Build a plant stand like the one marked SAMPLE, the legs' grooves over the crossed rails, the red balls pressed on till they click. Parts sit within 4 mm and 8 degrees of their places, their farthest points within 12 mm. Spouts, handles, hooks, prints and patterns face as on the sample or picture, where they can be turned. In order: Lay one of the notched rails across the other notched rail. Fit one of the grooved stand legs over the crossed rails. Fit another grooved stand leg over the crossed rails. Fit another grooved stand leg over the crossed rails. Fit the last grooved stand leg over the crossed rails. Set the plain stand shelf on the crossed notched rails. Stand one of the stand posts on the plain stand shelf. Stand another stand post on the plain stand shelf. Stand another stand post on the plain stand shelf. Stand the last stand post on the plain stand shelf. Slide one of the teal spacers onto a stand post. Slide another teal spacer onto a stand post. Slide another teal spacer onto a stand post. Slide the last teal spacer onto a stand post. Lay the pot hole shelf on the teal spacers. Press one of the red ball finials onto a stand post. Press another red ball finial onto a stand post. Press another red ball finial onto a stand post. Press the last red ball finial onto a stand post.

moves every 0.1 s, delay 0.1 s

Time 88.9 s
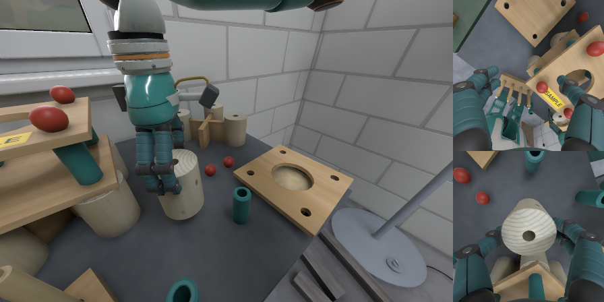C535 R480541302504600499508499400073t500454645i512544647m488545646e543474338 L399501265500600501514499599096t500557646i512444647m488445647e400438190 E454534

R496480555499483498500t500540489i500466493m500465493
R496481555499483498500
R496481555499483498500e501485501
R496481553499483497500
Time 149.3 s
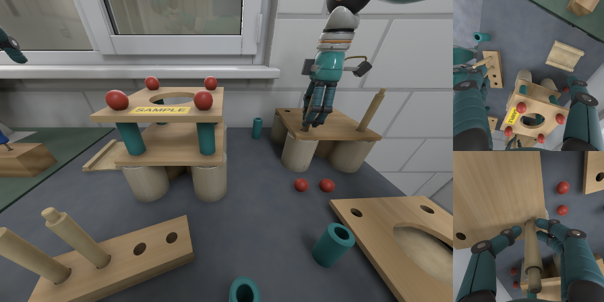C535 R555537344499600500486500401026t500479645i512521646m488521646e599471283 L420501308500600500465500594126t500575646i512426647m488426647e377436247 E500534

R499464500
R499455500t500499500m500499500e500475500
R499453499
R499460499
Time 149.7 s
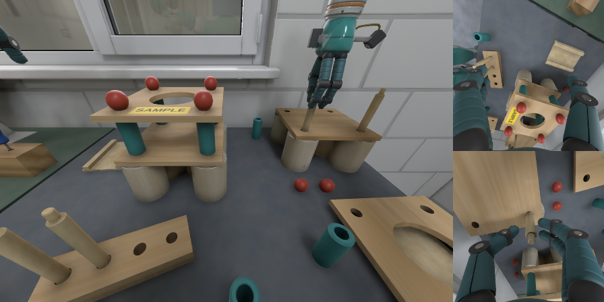C535 R555522345499600500486500401031t500476646i512523646m488525647e599463283 L420501308500600500465500594126t500575646i512426647m488426647e377436247 E500534

R497473498500499500500
R492486492500497500500
R484495484500494500500
R475503474500491500500
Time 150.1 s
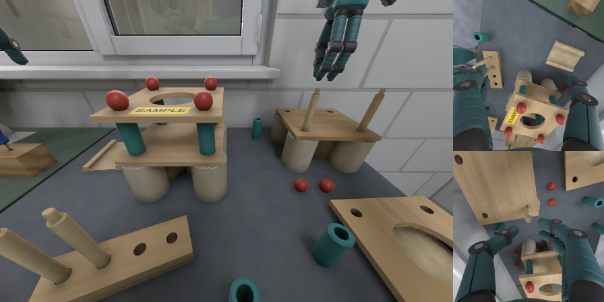C535 R553509343499600500487500401031t500475645i512523646m488524647e599457283 L420502308500600500465500594126t500575646i512426647m488426647e377436247 E500534

R467506467500488500500
R461507462500486500500e497501501
R458508459500484500500e493501504
R456508457500484500500e488502506
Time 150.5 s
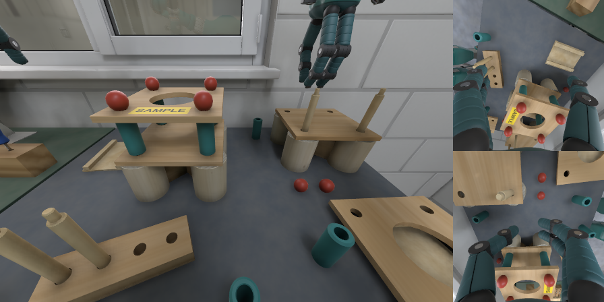C535 R540511329500600501504501400031t500475645i512523646m488524647e600458283 L420502308500600500465500594126t500575646i512426647m488426647e377436247 E500534

R456509456499484500500
R457506457499484500500
R457508457499484500500
R457508457500484500500
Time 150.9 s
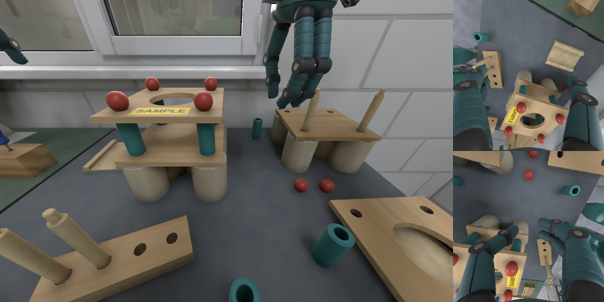C535 R521514310500600500528501404031t500475645i512523646m488524647e593460286 L420502308500600500465500594126t500575646i512426647m488426647e377436247 E500534

R457507458500485500500
R457507458499485500500
R458507458499484500500
R464506463500486500500
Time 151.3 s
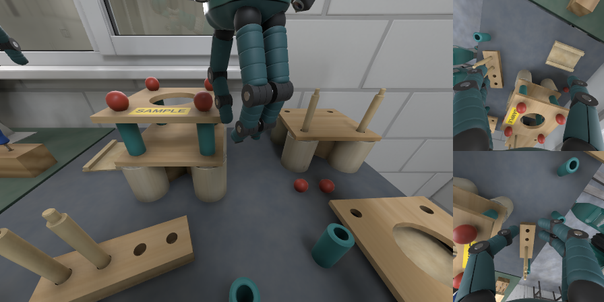C535 R503518291500600500550500413031t500475645i512523646m488524647e578462291 L420502308500600500465500594126t500575646i512426647m488426647e377436247 E500534

R471505470500489500500e468500503
R478504479500492501500
R486503487500495501500
R494501494
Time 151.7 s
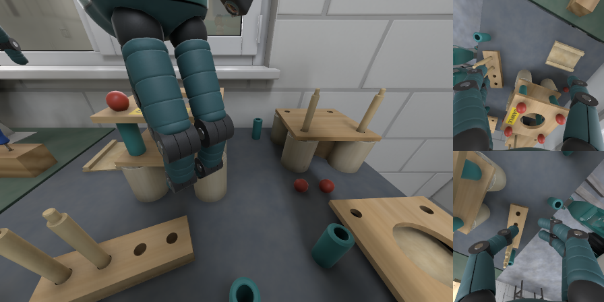C535 R490520278500600501564500423031t500475645i512523646m488524647e564463292 L420502308500600500465500594126t500575646i512426647m488426647e378436247 E500534

hold
R500500500
hold
hold
B502500508
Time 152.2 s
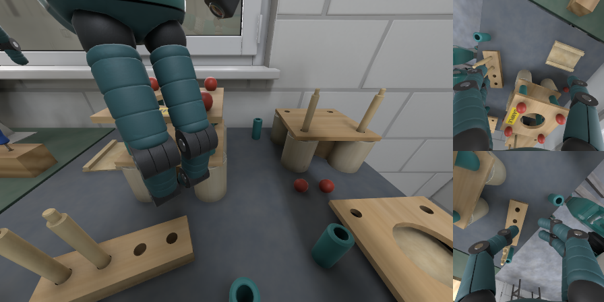C535 R488520276500600501566501425031t500475645i512523646m488524647e562463292 L420502308500600500465500594126t500575646i512426647m488426647e377436247 E500534

B504500522
B507499537
B509499550
B510500561
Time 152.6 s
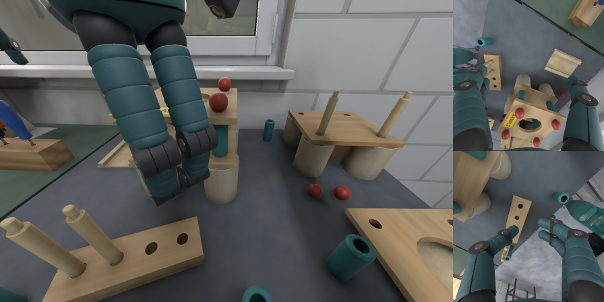C535 R488520276500600501566501425031t500475645i512523646m488524647e564463290 L420502308500600500465500594126t500575646i512426647m488426647e378436249 E500534

B512500568
B513500571
B512499570
B511499568
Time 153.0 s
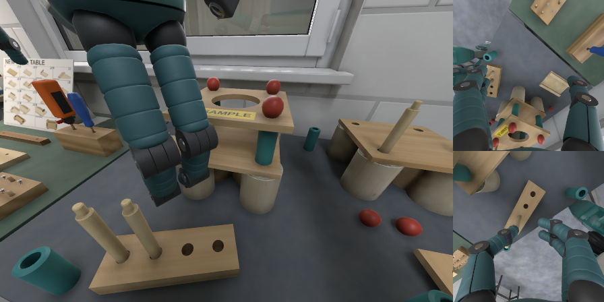C535 R488520276500600501566501425031t500475645i512523646m488524647e564463290 L420502308500600500465500594126t500575646i512426647m488426647e379436249 E500534

B510499561
B509500548
B506500535
B504500521
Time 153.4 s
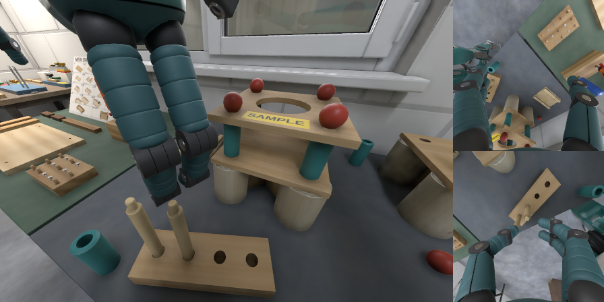C535 R488520276500600501566501425031t500475645i512523646m488524647e563463291 L420502308500600500465500594126t500575646i512426647m488426647e378436248 E500534

hold
hold
hold
hold
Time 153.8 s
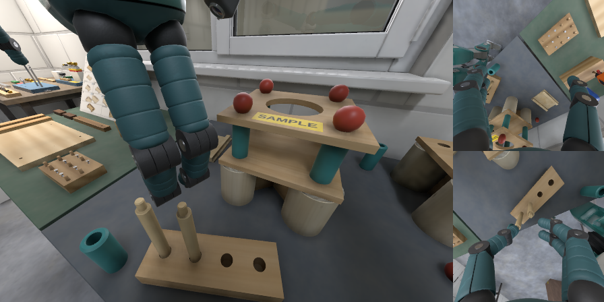C535 R488520276500600501566501425031t500475645i512523646m488524647e562463292 L420502308500600500465500594126t500575646i512426647m488426647e377436247 E500534

hold
R502505500
R504510500500501500500
R504512500
R504511500500502500500
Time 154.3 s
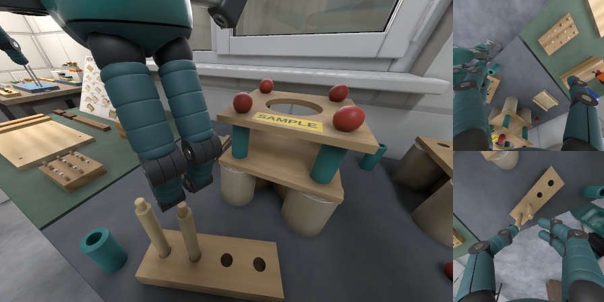C535 R489522276500600501565501424031t500475645i512523646m488524647e563464292 L420502308500600500465500594126t500575646i512426647m488426647e377436247 E500534

R502507499
hold
R500500500
hold
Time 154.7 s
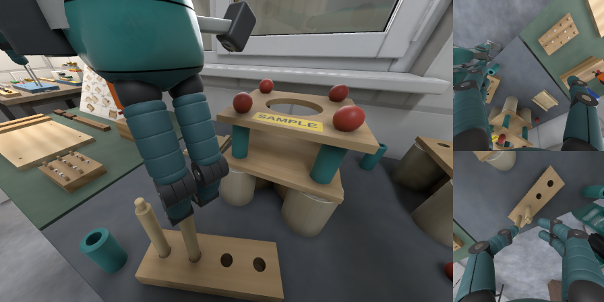C535 R490525276500600501564501423031t500475645i512523646m488524647e564466292 L420502308500600500465500594126t500575646i512426647m488426647e377436247 E500534

hold
R499505500
R499512501
R499521501
R499529500
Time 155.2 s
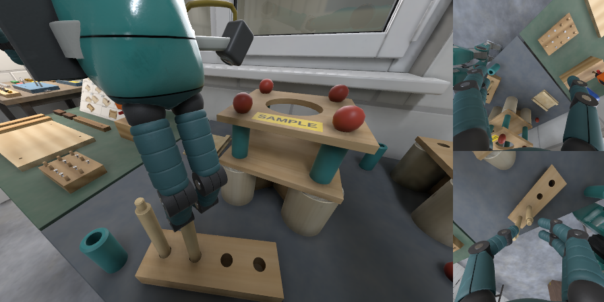C535 R490529276500600501564501423031t500475645i512523646m488524647e564468292 L420502308500600500465500594126t500575646i512426647m488426647e377436247 E500534

R499537500
R500540500t500504500i500496500m500496500
R501538500500500500500t500512500i500488500m500488500
R501533499t500512500m500488500
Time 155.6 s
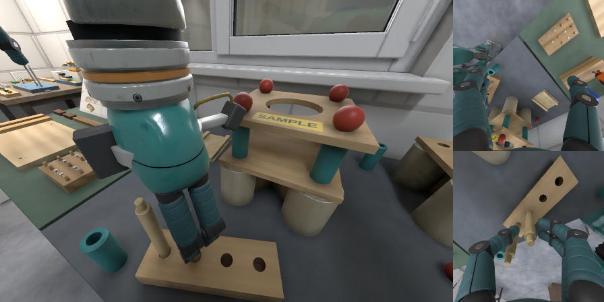C535 R490545276500600500564500423028t500477645i512522647m488522647e563476291 L420502308500600500465500594126t500575646i512426647m488426647e377436247 E500534

R500524499t500505499i500496499m500496499
R500515500t500516493i500487495m500487495
R500507500t500525487i500480491m500480491
R500502500t500527485i500478490m500478490
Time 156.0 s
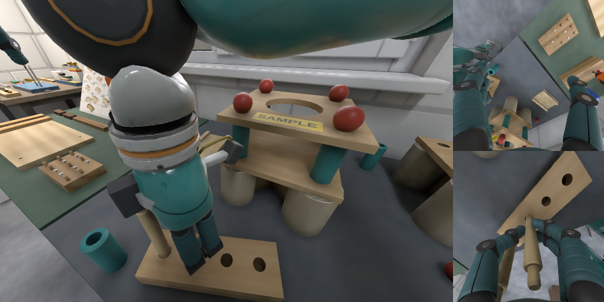C535 R490554276500600501564500423006t500489644i512512645m488512645e563483290 L420502308500600500465500594126t500575646i512426647m488426647e377436247 E500534

Ri500479490m500478490
Rt500524486m500479490
Rt500523487i500480491m500480491
R500500500t500522488i500481492m500481492
R500494500
R500487500t500521489i500482492m500482492
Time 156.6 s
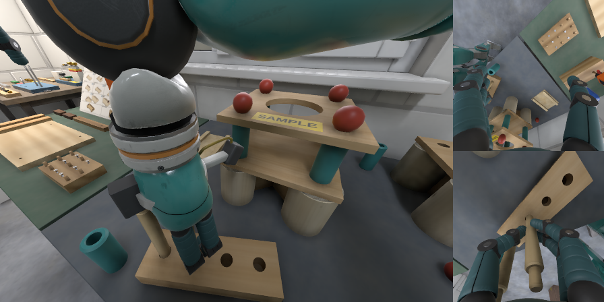C535 R490554276500600500564500423004t500490644i512511645m488512646e563483290 L420502308500600500465500594126t500575646i512426647m488426647e377436247 E500534

R500476500t500520490i500483492
R500468500t500518491i500484493m500483493
R500459500i500485493m500484493
R500452500t500517491m500485493
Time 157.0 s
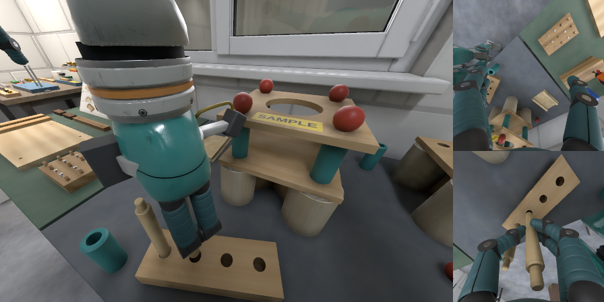C535 R490542276500600501564501423004t500489644i512511646m488511646e563478291 L420502308500600500465500594126t500575646i512426647m488426647e377436247 E500534

R500444500t500516492i500486494m500486494
R501440501i500487494
R507440501500502499500t500515492
R516444502500506499500t500515493m500487494
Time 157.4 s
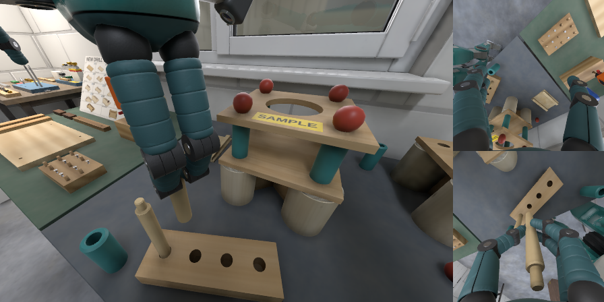C535 R490518276500600501564501423005t500489644i512511646m488512646e564464292 L420502308500600500465500594126t500575646i512426647m488426647e377436247 E500534

R529454505500511500500e529471496
R542465508499515500500e543477492
R553479509499518500500
R558489510500520500500t500515493
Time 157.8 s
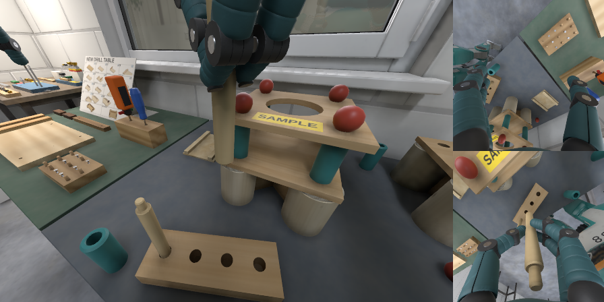C535 R504500279500600500549500413005t500489644i512511646m488511646e575452290 L420502308500600500465500594126t500575646i512426647m488426647e377436247 E500534

R560496510500520499500i500488495
R559498510500520499500
R560498510500521499500
R560498510499521500500e553495461
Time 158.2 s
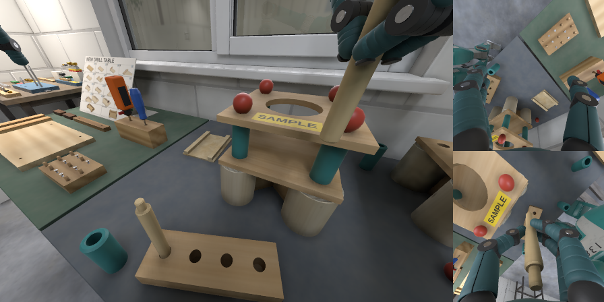C535 R530498284500600501520501402005t500489644i512511646m488511646e601451281 L420502308500600500465500594126t500575646i512426647m488426647e377436247 E500534

R560498510499521500500e549494457
R559499510500521499500e543494455
R559498510500521499500
R559497510500520499500
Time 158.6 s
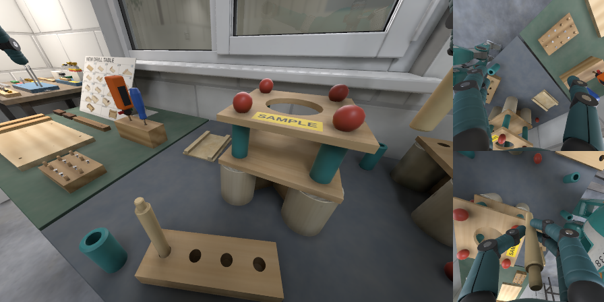C535 R556497289500600500488500401005t500489644i512511646m488511646e623449263 L420502308500600500465500594126t500575646i512426647m488426647e377436247 E500534

R559498510500520499500
R559498511500521499500
R559498511500521500500
R559498510501521500500
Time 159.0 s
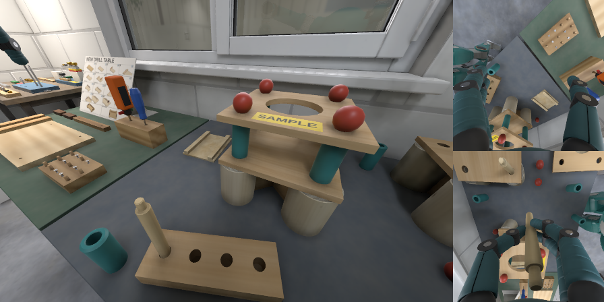C535 R582496293500600499458500409005t500489644i512511646m488511646e635446243 L420502308500600500465500594126t500575646i512426647m488426647e377436247 E500534

R559498510501520499500
R560498511500521499500
R560498511500521499500t500514494m500488495
R559498511500520499500
